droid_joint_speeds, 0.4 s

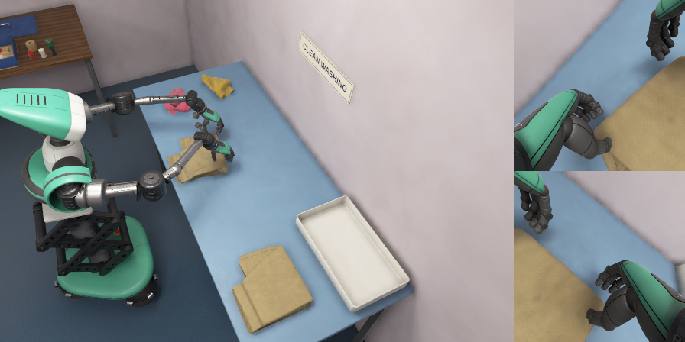R joints 98 19 -92 60 -109 60 -135, 695 -59 882, -10 6 -99, 99 7 -10, 44, tips 14 17 124, 21 76 125, 4 76 125, -13 77 122, -28 79 110. L joints 85 20 -63 51 64 -66 11, 716 129 879, -12 -4 -99, -95 28 10, 44, tips 14 -17 125, 21 -76 125, 4 -76 126, -13 -76 121, -27 -79 110. Torso joints 203. Base. Camera 333 -1276 2320, 26 58 -77, 92 -39 2

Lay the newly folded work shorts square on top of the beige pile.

[-0.02, -0.12, 0.03, -0.24, 0.07, -0.02, -0.14, 0.53, 0.000, 0.000, 0.000, 0.000, 0.000, 0.000, 0.000, 0.000, 0.000, 0.000, 0.000, 0.000, 0.000, 0.000, 0.000, 0.04, -0.13, 0.02, -0.29, 0.03, 0.05, -0.13, 0.54, 0.000, 0.000, 0.000, 0.000, 0.000, 0.000, 0.000, 0.000, 0.000, 0.000, 0.000, 0.000, 0.000, 0.000, 0.000, 0.000, 0.000, 0.000, 0.000]
